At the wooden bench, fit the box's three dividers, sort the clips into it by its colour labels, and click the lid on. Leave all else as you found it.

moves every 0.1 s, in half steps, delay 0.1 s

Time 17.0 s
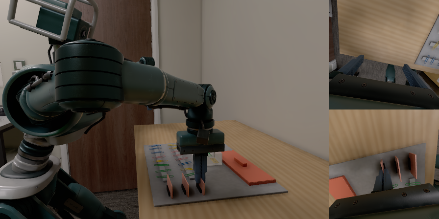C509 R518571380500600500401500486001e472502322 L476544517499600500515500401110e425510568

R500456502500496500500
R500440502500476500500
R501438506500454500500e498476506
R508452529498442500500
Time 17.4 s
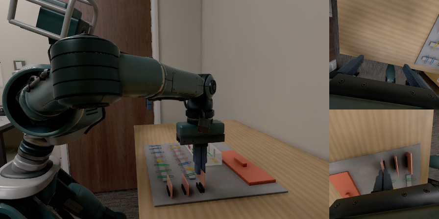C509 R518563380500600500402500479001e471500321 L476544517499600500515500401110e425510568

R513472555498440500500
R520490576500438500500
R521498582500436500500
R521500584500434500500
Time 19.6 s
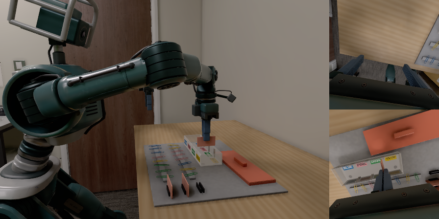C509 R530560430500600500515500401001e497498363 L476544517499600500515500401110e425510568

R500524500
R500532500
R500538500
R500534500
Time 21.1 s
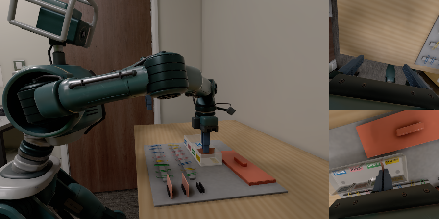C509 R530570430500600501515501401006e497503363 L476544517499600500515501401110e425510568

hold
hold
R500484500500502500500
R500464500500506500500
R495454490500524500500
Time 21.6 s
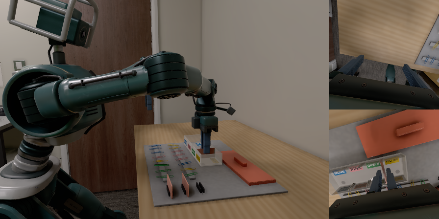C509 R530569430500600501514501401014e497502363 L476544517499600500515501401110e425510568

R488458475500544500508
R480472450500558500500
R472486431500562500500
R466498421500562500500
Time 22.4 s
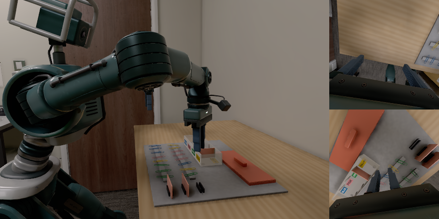C509 R521560408501600500445501417022e487496341 L476544517499600500515500401110e424510568

R466500421500564502500
R466500421500564502500
R466500423500562500500
R470506427500558500500
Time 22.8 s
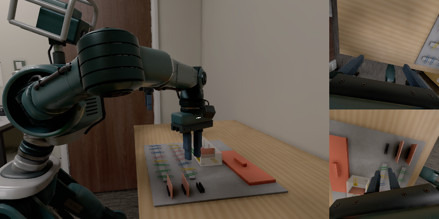C509 R514560392500600500414500450022e476498327 L476544517499600500515500401110e424510568

R473514434500554500500
R482518456500536502500
R492516481
R498510498498502500500e500494502
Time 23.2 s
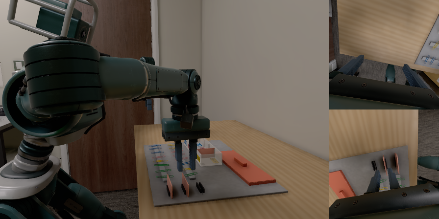C509 R508562379501600501401501484022e466503317 L476544517499600500515500401110e424510568

hold
hold
R500500500
R500502500
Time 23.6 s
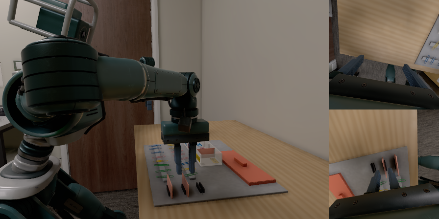C509 R508564378501600500401501485022e465502317 L476544517499600500515501401110e425510568

R500522500
R498544498500500502500
R498544498
R498524498500502500478
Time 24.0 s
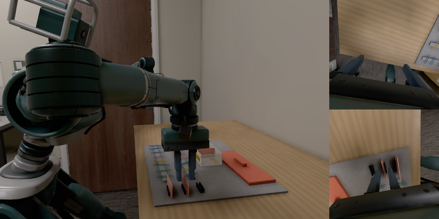C509 R508569378500600500401499485022e466503317 L476544517499600500515501401110e425510568

R500508500
hold
hold
hold
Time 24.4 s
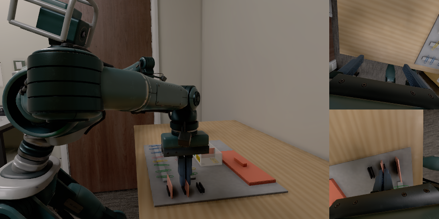C509 R508571378500600500401500486002e466504317 L476544517499600500515501401110e425510568

hold
hold
R500482500500498500500
R500458500500496500500
R502440504500480500500
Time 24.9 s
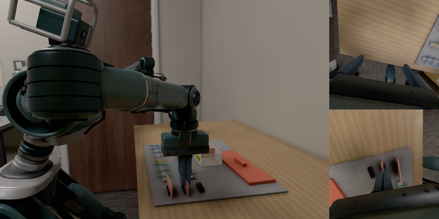C509 R508570378500600500401500485001e466504317 L476544517499600500515501401110e425510568

R503432510500460500500
R513448539500448500500
R522474574500442502500e556466553
R530494601498438502500e574462576 L500502500
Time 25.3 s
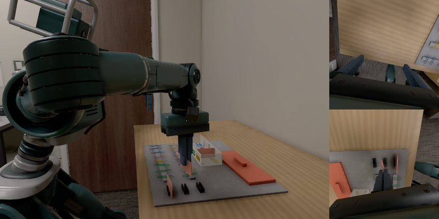C509 R509558381501600500407501462001e467500318 L476544517499600500515501401110e425510568

R533498607500436500500
R533500607500436500500
R533500607500434500500
R533500609500434500500
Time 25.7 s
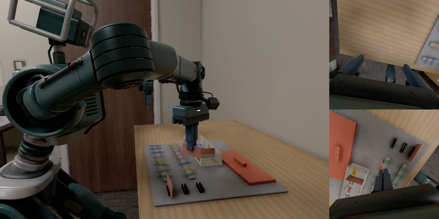C509 R515557403500600500434499425001e483494336 L476544517499600500515501401110e425510568

R533500609502434500500e548498598
R533502607502434500500
R533500607500434498500
R530502599500440498500
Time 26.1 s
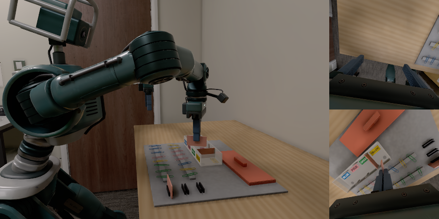C509 R522557425499600500476500403001e494494356 L476544517499600500515501401110e425510568

R527506587500446498500
R519512558500464500500
R510516525
R504512504
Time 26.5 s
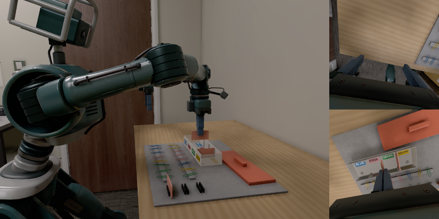C509 R528558443499600499513499401001e498498375 L476544517499600500515501401110e425510568

R502504498502500498500
hold
hold
hold
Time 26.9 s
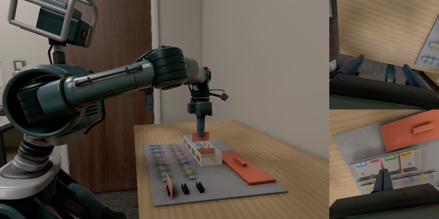C509 R528559444500600500515500401001e498499375 L476544517499600500515501401110e424510568

R500508500
R500516500
R500524500
R500526500
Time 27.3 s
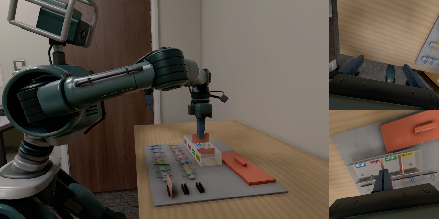C509 R528562444500600500515500401001e499499375 L476544517499600500515500401110e424510568

R500532500
R500538500
R500534500
R500522502
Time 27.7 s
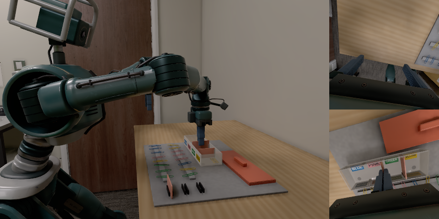C509 R528569444500600500515500401001e499503375 L476544517499600500515501401110e424510568

R500510500
hold
hold
R500504500500500500513
hold
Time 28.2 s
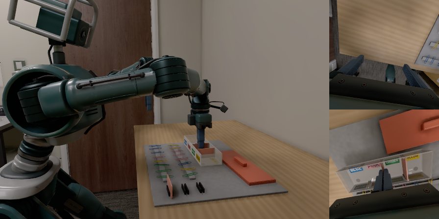C509 R528570444500600500515500401001e500504375 L476544517499600500515500401110e424510568

hold
hold
R500486500e498486502
R502462500500504500500
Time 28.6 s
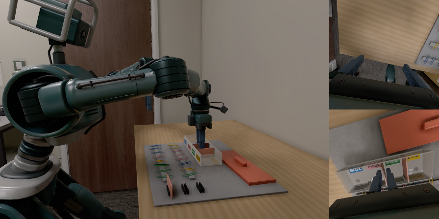C509 R528571444500600500515500401014e500504375 L476544517499600500515501401110e424510568

R495448488500518500508
R485452465500538500500
R471468435500556500500
R461486414502562500500
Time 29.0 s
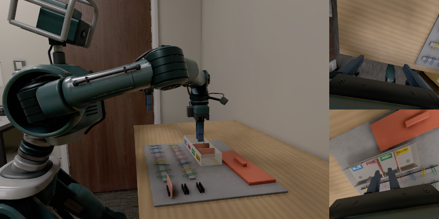C509 R526561439500600500496500400022e498499372 L476544517499600500515500401110e424510568

R456496402502564500500
R454500398500564502500e462484401
R454500398500564502500
R454500398500564502500
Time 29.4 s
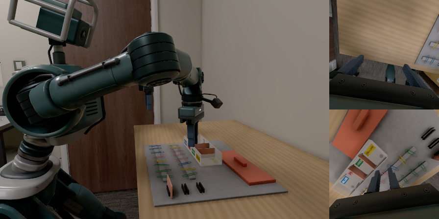C509 R517560419500600501452501412022e492495352 L476544517499600500515500401110e424510568

R454502398500564500500
R454500398498564500500
R452500398498566502500
R454500400500564502500
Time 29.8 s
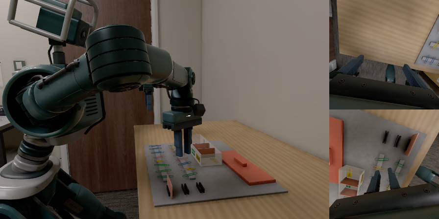C509 R507560398501600500418501443022e480496331 L476544517499600500515500401110e424510568

R458506404500560502500e418528421
R463512415500554500500e423532435
R473516440498540500500e444528455
R486516471e475516482
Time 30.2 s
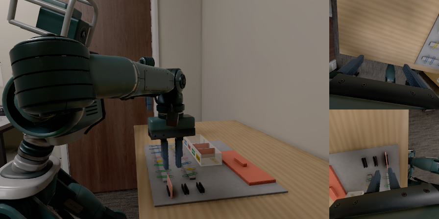C509 R499562380501600501402501480022e464502315 L476544517499600500515500401110e424510568

R497512490498504502500
R500506498
hold
R500502500500500500500
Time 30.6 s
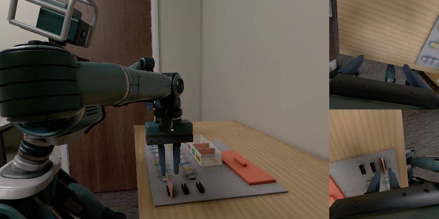C509 R498564377500600500401500485022e460504313 L476544517499600500515500401110e424510568

hold
R500514498
R499538494
R499544494
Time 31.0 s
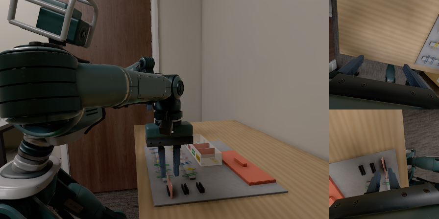C509 R498566377500600500401500485022e460504313 L476544517499600500515500401110e424510568

R498530496
R500512500500502500478
hold
hold
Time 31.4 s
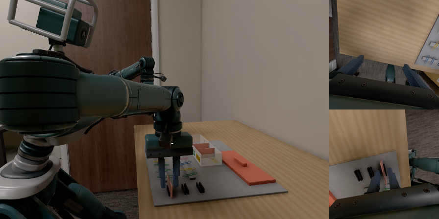C509 R498571377500600500401500486017e460507312 L476544517499600500515500401110e424510568

hold
hold
hold
R500486500500498500500
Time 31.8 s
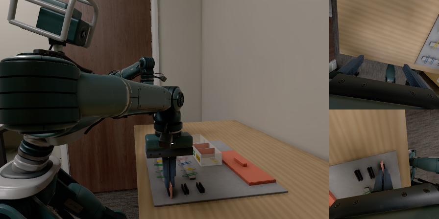C509 R498571377500600500401500486001e460506312 L476544517499600500515501401110e424510568

R500464500
R501444506500486500500
R505430514500468500500
R515440541500452500500e532460527
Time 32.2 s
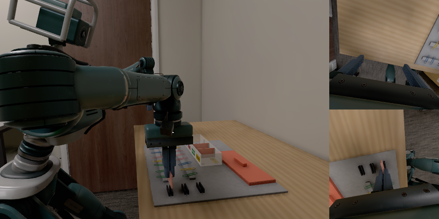C509 R498563377500600500402500479001e460505312 L476544517499600500515501401110e424510568

R528468577500446500500e566450556
R536492601500446500500e586452581
R539500612500446500500
R537500611500446500500
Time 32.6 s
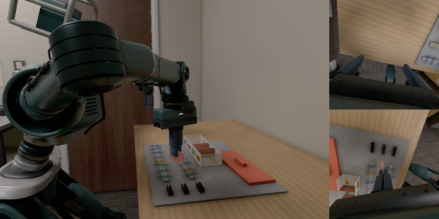C509 R504557394500600500417500444001e471496323 L476545517499600500515501401110e424510568

R539500610500446500500
R539500612502444500500
R539502612502444500500e554494603
R539502610500444500500
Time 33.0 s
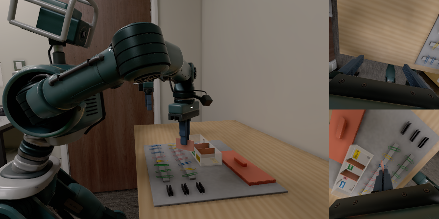C509 R512557417499600500446499416001e487493343 L476544517499600500515501401110e425510568

R539500610500444498500
R539500612500444498500
R539500612500444500500
R537502605500448500500
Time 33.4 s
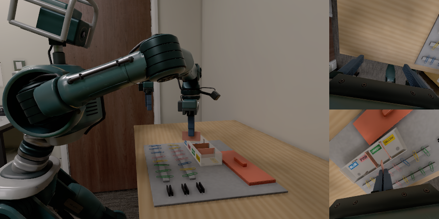C509 R520557440500600499483499401001e496493366 L476544517499600501515501401110e425510568

R536506597502452498500
R528510573502464498500
R515516537500480498500
R507514511
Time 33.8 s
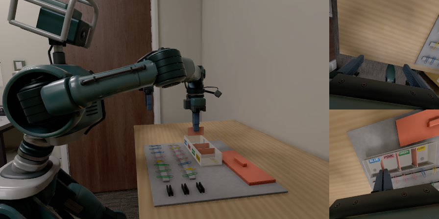C509 R526558457499600500514500401001e498498387 L476544517499600500515501401110e425510568

hold
hold
hold
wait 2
R500508500502500500500
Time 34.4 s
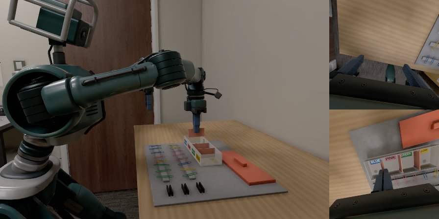C509 R526560458500600500515500401001e498499388 L476544517499600500515500401110e425510568

R498518500
R498524500
R500524500
R500532500e502510502
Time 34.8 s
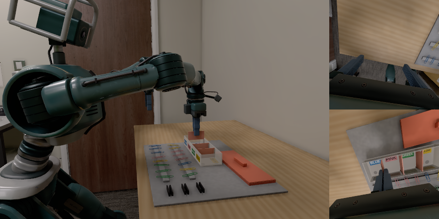C509 R526563458500600501515500401001e499501388 L476544517499600500515500401110e424510568

R500538500e502510502
R500534500
R500524500
hold
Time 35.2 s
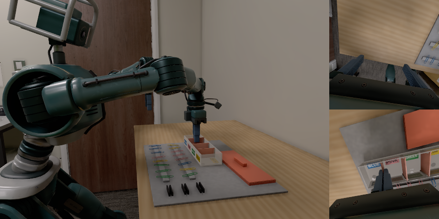C509 R526570458500600501515501401001e499503388 L476544517499600500515500401110e424510568

hold
R500504500500500502513
hold
hold
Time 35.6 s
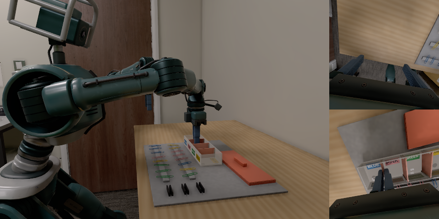C509 R526571458499600501515501401009e499504388 L476544517499600500515501401110e424510568

hold
R500494500
R500470500500496498500
R496442500500492498500
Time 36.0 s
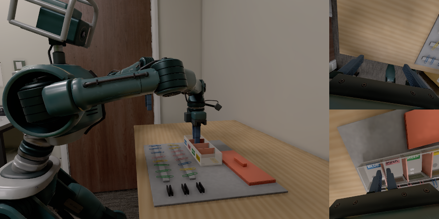C509 R526570458499600500515501401014e499504388 L476544517499600500515500401110e424510568

R480422496500486500500
R456416492500480500508
R425442486500480500500
R401478482498484500500
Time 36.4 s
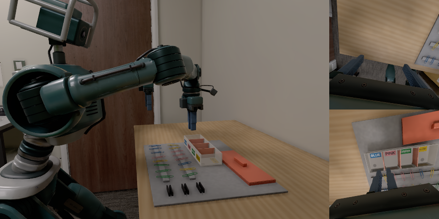C509 R520555457500600501526501403014e498497386 L476544517499600500515500401110e424510568

R395518481498486502500
R411544485500486502500e501504482
R445572491e506522495
R478582496e509534507
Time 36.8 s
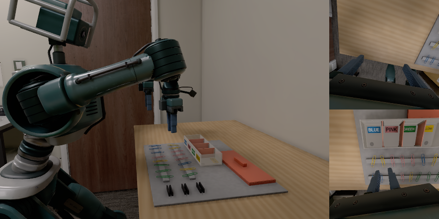C509 R501559453500600500536500407022e497494379 L476544517499600500515500401110e424510568

R496564500e507530507
R500536500500500500500
R500516500
R500508500
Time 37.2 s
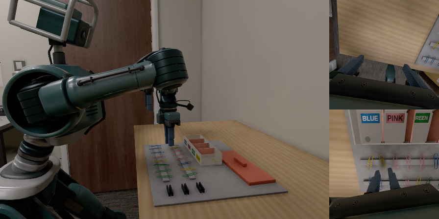C509 R499570453500600500536500407022e499499379 L476544517499600500515501401110e425510568

R500504500
hold
hold
hold
R500512498
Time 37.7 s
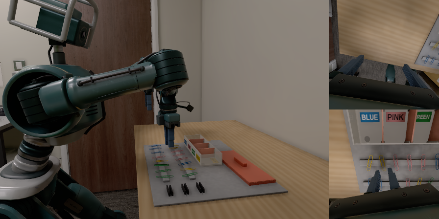C509 R499571453500600500536500407022e499500380 L476544517499600500515501401110e425510568

R498522498500498500500
R498522498
R498512500
R500506500
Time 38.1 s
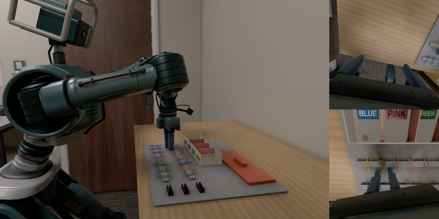C509 R499575453500600500537500407022e499501380 L476544517499600500515501401110e425510568

hold
hold
R500500500500500500486
hold
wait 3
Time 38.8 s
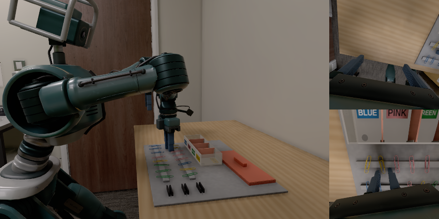C509 R499575453500600500537500407021e499502380 L476544517499600500515501401110e425510568

hold
R500496500
R500474500500504500500
R500448498500506500500
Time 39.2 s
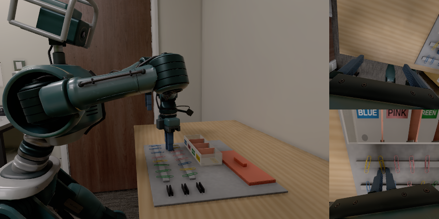C509 R499575453500600500537500407010e499502380 L476544517499600500515501401110e425510568

R507424491500510500500
R518416479500514500500
R540436457500514500500
R560464435500512500500e491486441
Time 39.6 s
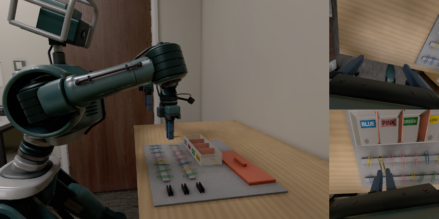C509 R501561451500600500530500405010e498495376 L476544517499600500515500401110e425510568

R571488422500512502500e491498435
R573498420500512500500
R573504420498512500500
R569510423498510500500
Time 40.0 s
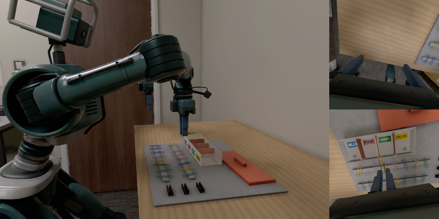C509 R514556436500600501522501402010e496494363 L476544517499600500515500401110e424510568

R557534439500510500500
R540564455500508500500
R520576478
R507572493
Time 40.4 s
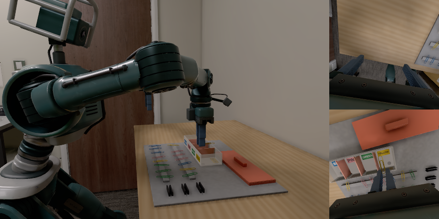C509 R526563423500600501515501401010e495500355 L476544517499600500515500401110e424510568

R502550500
R500528502
Re500496502
hold
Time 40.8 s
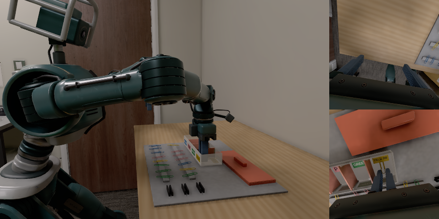C509 R527574422500600500515500401010e496505355 L476544517499600500515500401110e424510568

hold
R500500500
R500500500500500500505
hold
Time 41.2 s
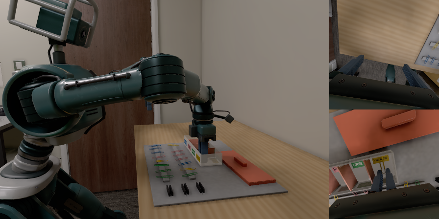C509 R527575422500600500515500401010e496504355 L476544517499600500515501401110e424510568

hold
hold
R500496500
R500470500
R498440498
